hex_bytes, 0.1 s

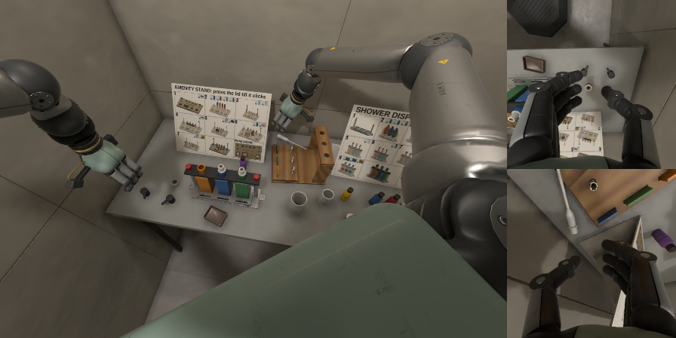R 123 597 655, -26 95 16, -56 -1 -83, 33, tips 0 -25 145, 23 24 146, 0 25 147, -23 25 147. L -374 492 305, 0 100 1, -96 -1 27, 30, tips 0 24 145, 23 -22 147, 0 -23 147, -23 -22 146. Base. Head -26 55. Camera 743, 0 82 57, 100 0 0

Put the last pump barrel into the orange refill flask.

83B7E48818048037F4BD3800800800800800800800800800800800800800800800800800800C41800800800800800800800800800800800800800800800800800
